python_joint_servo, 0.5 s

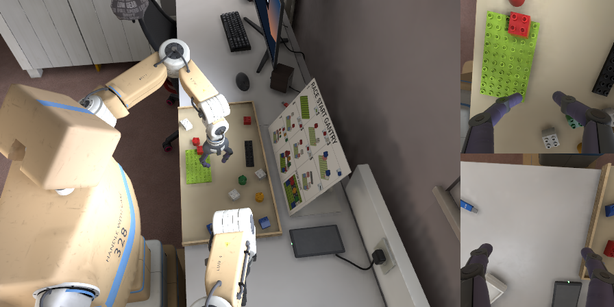R joints 106 12 -98 94 -84 13 82, 390 -123 153, 0 0 -100, 0 100 0, 126, tips 0 -74 146, 0 74 147. L joints 106 40 -118 110 -73 3 -9, 366 315 76, -2 7 -100, 97 23 -1, 44, tips 0 31 146, 0 -30 146. Torso joints 434. Base. Camera 333 -420 1110, 7 59 -80, 99 -12 -1
right.servo_j([1.857, 0.206, -1.712, 1.649, -1.464, 0.230, 1.439])
right.gripper.move(0.126)
right.move_thumb(0.000, -0.074, 0.146)
right.move_index(0.000, 0.074, 0.147)
left.servo_j([1.857, 0.701, -2.057, 1.911, -1.277, 0.060, -0.161])
left.gripper.move(0.044)
left.move_thumb(0.000, 0.031, 0.146)
left.move_index(0.000, -0.030, 0.146)
torso.move(0.434)
base.move(0.000, 0.000, 0.000)

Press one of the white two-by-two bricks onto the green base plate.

right.servo_j([1.857, 0.206, -1.711, 1.651, -1.464, 0.230, 1.440])
left.servo_j([1.749, 0.394, -1.953, 1.605, -1.253, 0.118, 0.087])
left.move_thumb(0.000, 0.030, 0.145)
